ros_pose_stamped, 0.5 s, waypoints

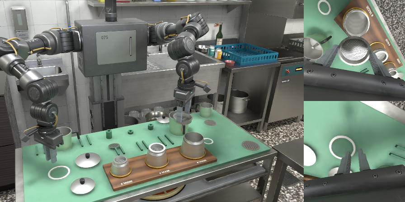R 526 -409 69, -1 -1 -100, -83 -56 1, 19. L 624 123 203, -1 -1 -100, 61 -80 0, 81. Base. Camera 1483 -438 727, -82 39 -41, 42 91 3
right_pose: {position: {x: 0.5259, y: -0.4088, z: 0.0686}, orientation: {x: 0.884, y: -0.467, z: -0.001, w: 0.005}}
right_gripper: {position: 0.0193}
left_pose: {position: {x: 0.6244, y: 0.1234, z: 0.2031}, orientation: {x: 0.947, y: 0.320, z: -0.005, w: 0.003}}
left_gripper: {position: 0.0810}
base: {forward: 0.0000, left: 0.0000, turn_left: 0.000}

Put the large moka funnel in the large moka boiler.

right_pose: {position: {x: 0.5259, y: -0.4090, z: 0.0684}, orientation: {x: 0.884, y: -0.467, z: -0.001, w: 0.005}}
left_pose: {position: {x: 0.6644, y: 0.1627, z: 0.1995}, orientation: {x: 0.918, y: 0.396, z: -0.002, w: 0.001}}
left_gripper: {position: 0.0761}
